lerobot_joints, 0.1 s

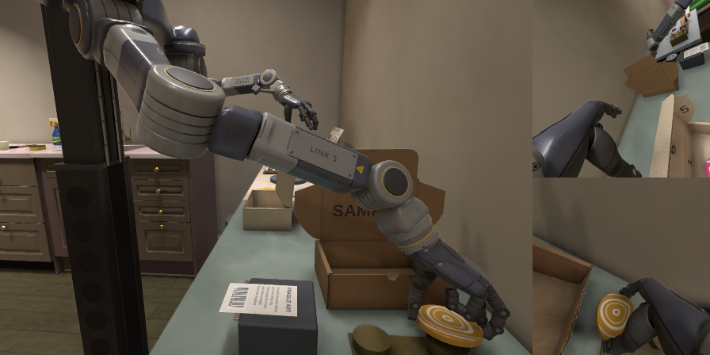R joints 40 61 -94 46 44 -36 44, 656 -342 44, 0 0 -100, 96 -27 0, 83, tips 15 -2 125, 23 97 127, 6 96 125, -10 40 60, -21 40 54. L joints 88 80 -90 110 107 -47 -38, 450 255 303, 21 -15 -97, -64 73 -25, 96, tips 15 12 123, 23 -105 125, 6 -106 126, -10 -40 66, -22 -39 60. Torso joints 685. Base. Camera 402 -763 357, -7 98 -21, 100 7 -1
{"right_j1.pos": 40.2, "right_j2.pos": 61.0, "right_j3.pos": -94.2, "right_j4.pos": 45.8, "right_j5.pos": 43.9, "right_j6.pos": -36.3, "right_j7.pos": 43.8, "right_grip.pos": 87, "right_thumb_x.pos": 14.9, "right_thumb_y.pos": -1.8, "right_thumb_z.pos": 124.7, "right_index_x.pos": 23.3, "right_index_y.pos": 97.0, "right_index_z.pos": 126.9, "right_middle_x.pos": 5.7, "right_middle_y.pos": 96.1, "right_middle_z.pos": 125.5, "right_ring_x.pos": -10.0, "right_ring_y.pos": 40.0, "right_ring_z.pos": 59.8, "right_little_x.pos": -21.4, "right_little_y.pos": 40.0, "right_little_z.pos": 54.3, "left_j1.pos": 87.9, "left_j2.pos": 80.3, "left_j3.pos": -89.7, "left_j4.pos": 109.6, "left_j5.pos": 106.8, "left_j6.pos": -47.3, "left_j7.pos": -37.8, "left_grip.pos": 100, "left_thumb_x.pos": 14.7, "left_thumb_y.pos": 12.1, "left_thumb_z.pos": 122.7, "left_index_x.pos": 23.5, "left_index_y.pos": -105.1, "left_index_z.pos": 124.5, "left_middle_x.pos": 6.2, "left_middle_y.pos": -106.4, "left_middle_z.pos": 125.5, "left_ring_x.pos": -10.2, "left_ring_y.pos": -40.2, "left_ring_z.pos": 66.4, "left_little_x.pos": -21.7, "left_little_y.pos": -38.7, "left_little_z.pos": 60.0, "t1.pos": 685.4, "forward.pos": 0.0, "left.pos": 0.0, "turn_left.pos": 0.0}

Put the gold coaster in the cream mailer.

{"right_j1.pos": 41.9, "right_j2.pos": 62.6, "right_j3.pos": -93.5, "right_j4.pos": 49.7, "right_j5.pos": 44.0, "right_j6.pos": -39.4, "right_j7.pos": 43.7, "right_grip.pos": 71, "right_thumb_x.pos": 15.3, "right_thumb_y.pos": 15.9, "right_thumb_z.pos": 125.7, "right_index_x.pos": 23.3, "right_index_y.pos": 96.0, "right_index_z.pos": 127.9, "right_middle_x.pos": 6.0, "right_middle_y.pos": 84.7, "right_middle_z.pos": 125.2, "right_ring_x.pos": -10.0, "right_ring_y.pos": 41.0, "right_ring_z.pos": 57.0, "right_little_x.pos": -21.3, "right_little_y.pos": 41.0, "right_little_z.pos": 52.6, "left_j1.pos": 87.9, "left_j2.pos": 80.3, "left_j3.pos": -89.7, "left_j4.pos": 109.6, "left_j5.pos": 106.8, "left_j6.pos": -47.3, "left_j7.pos": -37.8, "left_grip.pos": 100, "left_thumb_x.pos": 14.7, "left_thumb_y.pos": 12.2, "left_thumb_z.pos": 122.6, "left_index_x.pos": 23.6, "left_index_y.pos": -106.3, "left_index_z.pos": 124.4, "left_middle_x.pos": 6.1, "left_middle_y.pos": -106.6, "left_middle_z.pos": 125.5, "left_ring_x.pos": -10.2, "left_ring_y.pos": -40.2, "left_ring_z.pos": 66.5, "left_little_x.pos": -20.6, "left_little_y.pos": -38.9, "left_little_z.pos": 59.3, "t1.pos": 685.4, "forward.pos": -0.1, "left.pos": 0.1, "turn_left.pos": 0.0}
